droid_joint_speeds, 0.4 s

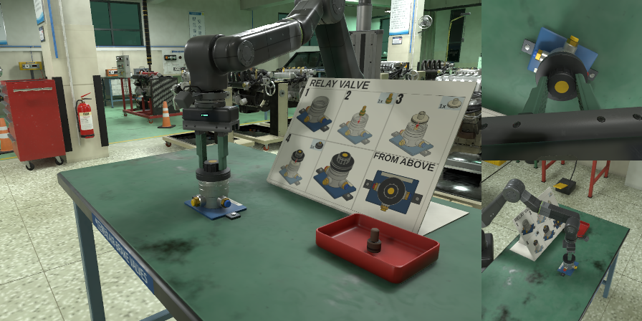R joints 22 50 51 0 78 165, 630 -305 902, 0 0 -100, -13 -99 0, 37. Torso joints 353. Camera 1350 -21 1111, -92 -28 -26, -29 96 -3

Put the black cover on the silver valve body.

[0.00, 0.00, 0.00, 0.00, 0.00, 0.06, 0.53, 0.000]
